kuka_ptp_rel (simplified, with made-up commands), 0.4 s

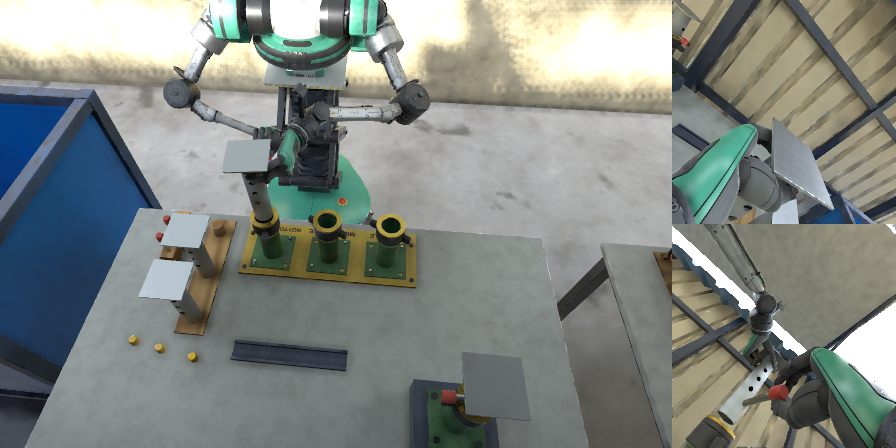R joints 47 38 -90 111 -94 -85 102, 473 -41 232, 100 2 4, -5 16 99, 14, tips 15 32 124, 24 61 126, 6 60 125, -10 43 56, -22 41 51. L joints 66 31 -54 102 14 -38 132, 656 -28 389, 41 -91 -12, -91 -41 0, 36, tips 14 -24 124, 24 -74 125, 6 -75 125, -10 -43 56, -22 -42 51. Torso joints 209. Base. Camera 1294 248 1074, -58 -7 -81, -10 99 -1

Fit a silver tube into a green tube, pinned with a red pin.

R: PTP_REL {A1 0.58, A2 -2.39, A3 1.42, A4 -4.40, A5 0.12, A6 -0.19, A7 1.61}
R: GRIP(0.6)
L: PTP_REL {A1 -2.71, A2 -0.18, A3 1.01, A4 0.65, A5 -2.69, A6 1.17, A7 1.34}
L: GRIP(21.0)
